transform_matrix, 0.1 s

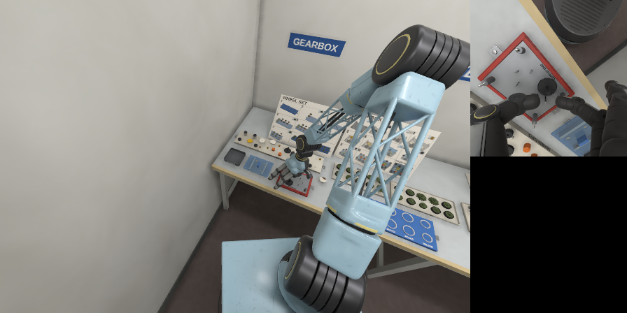R 559 -137 47, -2 7 -100, -30 95 7, 25, tips 0 -27 158, 30 109 169, 0 22 159, -30 110 168. Base. Camera 16 199 931, 63 -3 -78, -5 -100 0
matrix: -0.953 -0.303 -0.022 0.559 -0.303 0.950 0.067 -0.137 0.000 0.071 -0.997 0.047; gripper: 0.025; thumb: 0.000 -0.027 0.158; index: 0.030 0.109 0.169; middle: 0.000 0.022 0.159; ring: -0.030 0.110 0.168
base: 0.000 0.000 0.000

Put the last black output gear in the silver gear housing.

matrix: -0.890 -0.455 -0.033 0.594 -0.456 0.888 0.063 -0.144 0.001 0.071 -0.997 0.058; gripper: 0.026; thumb: 0.000 -0.026 0.158; index: 0.030 0.123 0.158; middle: 0.000 0.023 0.160; ring: -0.030 0.123 0.159
